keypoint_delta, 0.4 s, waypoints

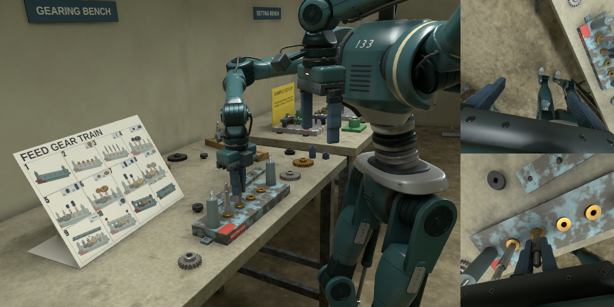R -2 408 958, 0 100 1, 70 0 71, 14. L 160 185 706, 0 100 0, -19 0 98, 110. Base. Camera 492, -2 30 95, 100 6 0

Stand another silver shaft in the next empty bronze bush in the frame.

R500500500491499491509499510 L500500500 B500500500
